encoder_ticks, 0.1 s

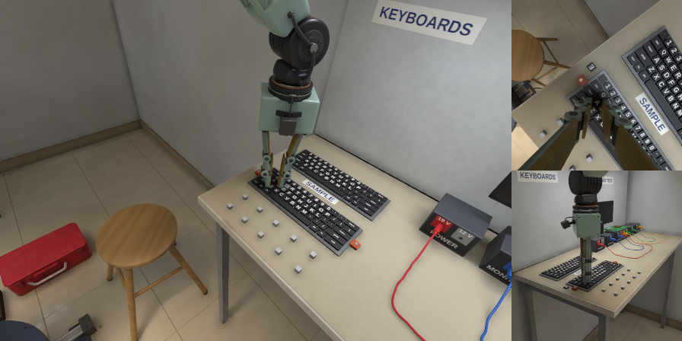R joints 20 60 75 0 45 -66, 922 -320 36, 0 0 -100, 72 -69 0, 21. Torso joints 210. Base. Camera 506 -639 495, 56 52 -65, 73 -68 8
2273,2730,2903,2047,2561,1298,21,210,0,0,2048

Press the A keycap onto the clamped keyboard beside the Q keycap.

2273,2730,2903,2047,2562,1298,36,210,0,0,2048
